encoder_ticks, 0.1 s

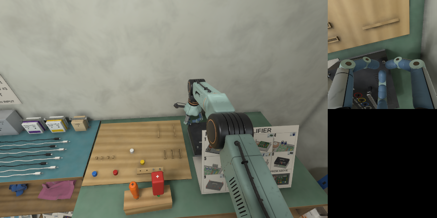R joints -3 67 35 -1 69 43, 704 43 96, 5 0 -100, 77 -64 4, 17, tips 0 -16 133, 14 8 132, -14 8 132. Torso joints 301. Base. Camera 55 208 762, 75 -1 -66, -2 -100 0
2008,2815,2446,2042,2833,2542,17,0,-16,133,14,8,132,-14,8,132,301,0,0,2048

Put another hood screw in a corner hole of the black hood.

1986,2737,2606,2037,2756,2594,17,0,-16,132,14,8,133,-14,8,133,301,0,0,2048
